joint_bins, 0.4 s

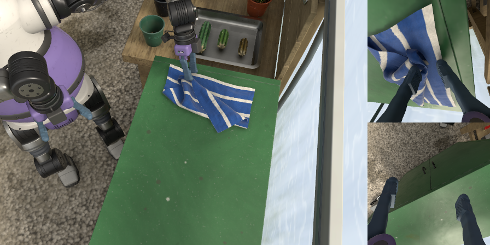R joints 114 0 -88 75 -67 98 -103, 440 67 1190, 0 0 -100, 0 100 0, 100. L joints -30 67 46 125 76 -89 56, 374 481 1030, 39 -5 -92, -56 78 -28, 28. Torso joints 276. Camera 876 136 1886, -37 24 -90, 52 85 1

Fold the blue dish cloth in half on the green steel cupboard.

128 128 128 128 128 128 128 255 135 175 120 113 145 108 141 72 128
